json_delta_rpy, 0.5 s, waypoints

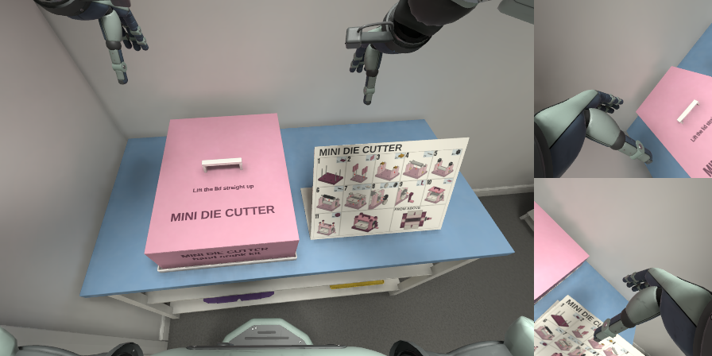R 536 -175 470, 0 0 -100, 100 0 0, 81, tips 13 -10 103, 18 89 104, 3 90 105, -11 90 102. L 518 220 523, 0 0 -100, -100 0 0, 81, tips 13 10 103, 18 -89 104, 3 -89 105, -11 -90 102. Base. Head 0 55. Camera 128 3 742, 58 -1 -82, -1 -100 0

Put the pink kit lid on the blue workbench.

{"right": {"position": {"x": -2.1, "y": -0.3, "z": 1.2}, "rotation": {"roll": 0.0, "pitch": -0.1, "yaw": 0.1}}, "left": {"position": {"x": -2.1, "y": -0.4, "z": 1.3}, "rotation": {"roll": 0.1, "pitch": 0.0, "yaw": 0.0}}, "base": {"forward": 8.9, "left": -86.2, "turn_left": -5.4}}
